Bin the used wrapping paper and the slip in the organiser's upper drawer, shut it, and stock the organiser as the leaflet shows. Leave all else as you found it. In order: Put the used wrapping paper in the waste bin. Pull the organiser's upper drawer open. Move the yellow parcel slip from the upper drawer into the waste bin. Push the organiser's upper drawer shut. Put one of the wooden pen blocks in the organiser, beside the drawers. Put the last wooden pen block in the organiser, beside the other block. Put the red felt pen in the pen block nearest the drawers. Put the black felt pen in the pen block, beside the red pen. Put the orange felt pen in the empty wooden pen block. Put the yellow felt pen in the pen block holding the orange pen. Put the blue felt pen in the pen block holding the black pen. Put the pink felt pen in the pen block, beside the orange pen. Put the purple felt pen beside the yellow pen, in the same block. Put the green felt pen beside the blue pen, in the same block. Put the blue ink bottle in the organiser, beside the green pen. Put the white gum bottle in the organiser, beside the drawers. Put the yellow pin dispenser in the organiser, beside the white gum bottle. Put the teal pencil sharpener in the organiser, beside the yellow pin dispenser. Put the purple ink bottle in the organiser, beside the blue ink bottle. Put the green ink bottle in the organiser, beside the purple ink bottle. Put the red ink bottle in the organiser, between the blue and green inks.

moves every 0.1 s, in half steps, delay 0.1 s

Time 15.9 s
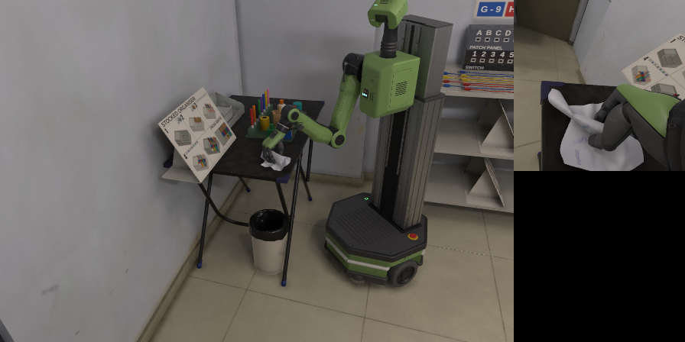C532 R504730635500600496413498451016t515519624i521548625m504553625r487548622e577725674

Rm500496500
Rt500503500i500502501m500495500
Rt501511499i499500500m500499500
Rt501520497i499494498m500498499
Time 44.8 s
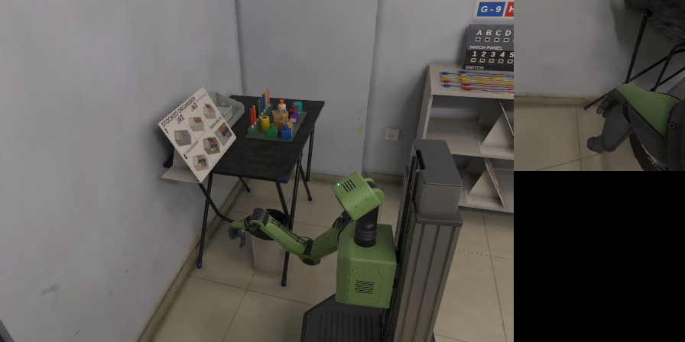C532 R459802587482598497438491578050t515514624i521580626m504580625r488579622e540806567

R500452500e497456500
R500460500e500458500
R500460500e500458500
R500458500e500458500
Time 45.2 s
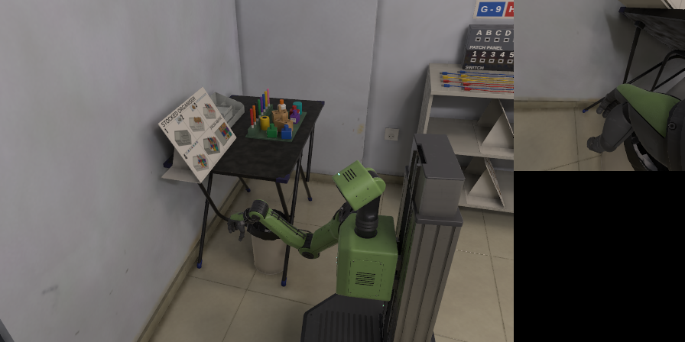C532 R459792587482598497438491578050t515514624i521580626m504580625r488579622e539797567

R500460500e500458500
R500458500e500458500
R500460500e500458500
R500456500e500456500
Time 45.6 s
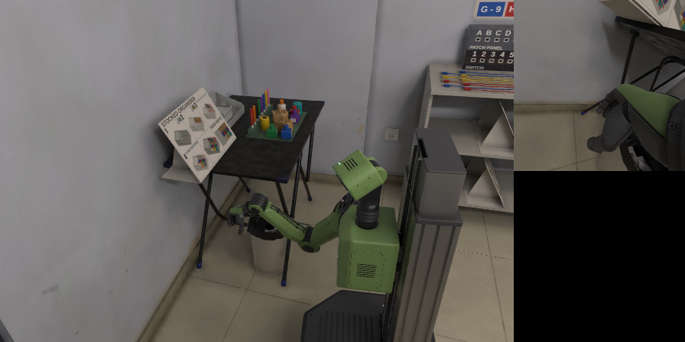C532 R459783587482598497438491578050t515514624i521580626m504580625r488579622e539788567

R500458500e500456500
R500456500e500456500
R500458500e500458500
R500458500e500458500
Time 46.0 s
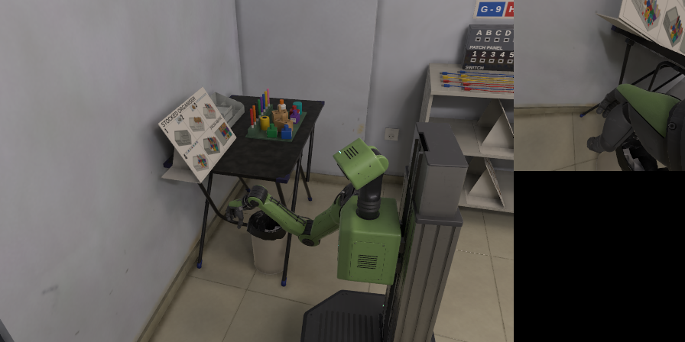C532 R459774587482598497438491578050t515514624i521580626m504580625r488579622e539779567

R501458498e500458500
R501456498e500456500
R500454500e500456500
R500456500e500456500
